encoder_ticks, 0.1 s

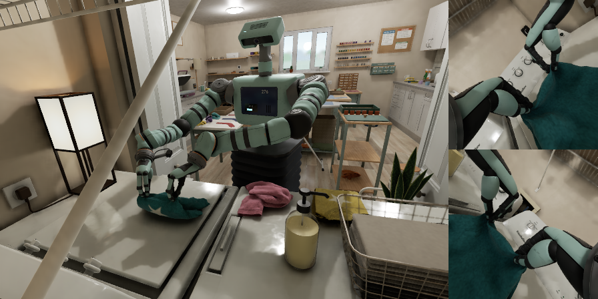R joints 54 25 -28 62 75 -50 -7, 671 -100 106, 28 24 -93, 72 58 37, 0, tips 13 33 105, 17 45 106, 4 46 105. L joints 76 24 -78 73 39 -67 101, 638 -6 105, 36 -4 -93, -92 10 -37, 0, tips 10 -37 104, 18 -39 105, 3 -49 105. Torso joints 344. Base. Camera 1011 471 470, -75 -56 -35, -58 82 -6
2662,2337,1733,2752,2905,1474,1967,0,13,33,105,17,45,106,4,46,105,2918,2324,1162,2883,2487,1285,3192,0,10,-37,104,18,-39,105,3,-49,105,344,0,0,2048

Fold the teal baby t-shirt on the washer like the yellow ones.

2689,2304,1737,2661,2926,1508,1889,0,15,57,94,16,26,98,3,40,101,2912,2309,1155,2825,2461,1340,3171,0,15,-59,94,15,-25,97,4,-41,101,344,0,0,2048
